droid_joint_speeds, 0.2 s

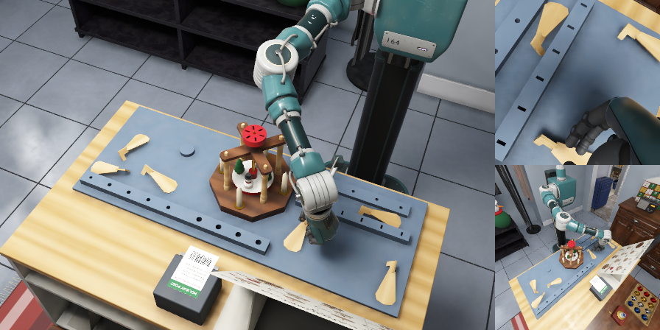R joints 83 16 -100 58 100 -82 -41, 580 -69 870, -22 -55 -80, 1 82 -57, 13, tips 15 33 124, 24 61 125, 6 61 125, -10 40 66, -22 39 59. Torso joints 701. Base. Camera 1282 65 1948, -58 -25 -78, -40 92 1

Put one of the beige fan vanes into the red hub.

[-0.10, 0.13, -0.02, 0.44, -0.12, 0.17, 0.30, 0.83, 0.000, 0.000, 0.000, 0.000, 0.000, 0.000, 0.000, 0.000, 0.000, 0.000, 0.000, 0.000, 0.000, 0.000, 0.000, 0.000, 0.000, 0.000, 0.00]
